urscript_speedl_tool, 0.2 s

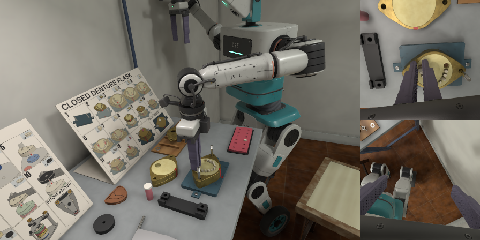R -11 161 1182, 0 100 0, -41 0 91, 128. L 8 432 533, 0 100 0, 35 0 94, 10. Base. Camera 497, -4 46 89, 100 9 0

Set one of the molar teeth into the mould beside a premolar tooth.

speedl(in_tool([0.000, 0.000, 0.000, 0.00, 0.00, 0.00]), a=5) # right
rq_move(0) # right
speedl(in_tool([0.003, 0.004, 0.029, 0.00, 0.00, 0.00]), a=5) # left
rq_move(255) # left
set_base([0.000, 0.000, 0.00])
